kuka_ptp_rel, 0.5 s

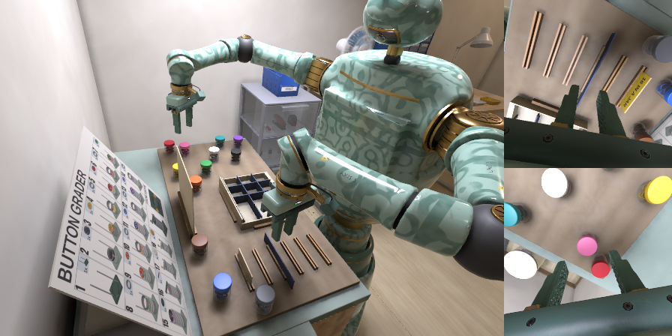R joints 113 61 -109 89 -114 101 -136, 515 -400 131, 0 0 -100, 76 65 0, 58. L joints 95 38 -89 113 122 -108 28, 438 140 104, 0 -1 -100, 99 14 0, 26. Torso joints 304. Base. Camera 729 470 552, -42 -72 -55, -89 45 9

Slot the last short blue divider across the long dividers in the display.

R: PTP_REL {A1 -0.03, A2 -0.02, A3 0.00, A4 0.02, A5 -0.01, A6 -0.03, A7 0.05}
L: PTP_REL {A1 -6.12, A2 2.31, A3 2.65, A4 -0.60, A5 -4.84, A6 -0.13, A7 -13.66}
